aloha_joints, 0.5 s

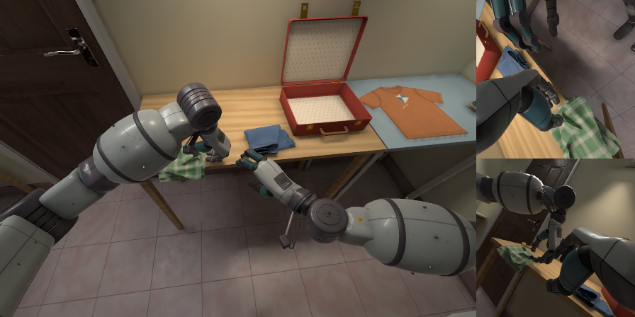R joints 51 64 -70 137 -48 -38 98, 523 -68 82, 58 44 -69, 61 33 72, 55, tips 21 20 153, 30 96 154, 6 96 154. L joints 73 30 -57 114 -135 100 145, 631 70 56, 30 54 -79, -2 83 56, 27, tips 21 -34 154, 30 -82 154, 6 -81 155. Torso joints 435. Base. Head -6 54. Camera 210 -8 599, 59 -6 -81, -10 -99 0
[1.275, 0.517, -0.994, 1.996, -2.354, 1.750, 2.533, 0.23, 0.021, -0.034, 0.154, 0.030, -0.082, 0.154, 0.006, -0.081, 0.155, 0.887, 1.113, -1.230, 2.398, -0.833, -0.668, 1.715, 0.47, 0.021, 0.020, 0.153, 0.030, 0.096, 0.154, 0.006, 0.096, 0.154, 0.435, 0.000, 0.000, 0.000, -0.104, 0.942]

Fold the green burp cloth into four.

[1.236, 0.543, -0.845, 2.060, -2.243, 1.703, 2.622, 0.23, 0.022, -0.034, 0.153, 0.030, -0.082, 0.154, 0.006, -0.082, 0.154, 0.887, 1.114, -1.229, 2.397, -0.833, -0.667, 1.716, 0.46, 0.021, 0.020, 0.153, 0.030, 0.095, 0.154, 0.006, 0.097, 0.154, 0.435, 0.000, 0.000, 0.000, -0.105, 0.942]
